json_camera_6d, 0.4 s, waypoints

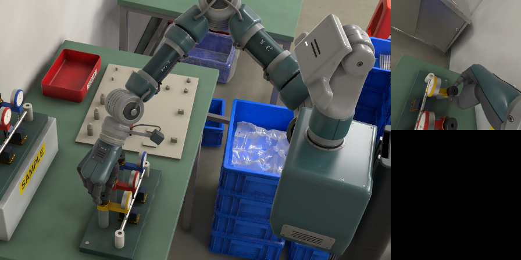R -216 154 1381, -10 74 66, -48 55 -68, 11, tips 15 28 124, 15 64 125, 7 44 63, -10 43 56, -22 42 51. Base. Camera 1183, 10 -74 -67
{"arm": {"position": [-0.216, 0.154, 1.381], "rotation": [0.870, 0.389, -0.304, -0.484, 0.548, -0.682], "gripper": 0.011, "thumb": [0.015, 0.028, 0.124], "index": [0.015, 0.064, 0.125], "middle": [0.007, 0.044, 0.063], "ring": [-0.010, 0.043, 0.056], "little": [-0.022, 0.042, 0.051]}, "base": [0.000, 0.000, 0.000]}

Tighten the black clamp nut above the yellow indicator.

{"arm": {"position": [-0.217, 0.154, 1.381], "rotation": [0.974, 0.209, -0.086, -0.203, 0.640, -0.741], "gripper": 0.013, "thumb": [0.015, 0.026, 0.125], "index": [0.015, 0.066, 0.126], "middle": [0.007, 0.045, 0.063], "ring": [-0.010, 0.043, 0.056], "little": [-0.022, 0.042, 0.051]}, "base": [0.000, 0.000, 0.000]}
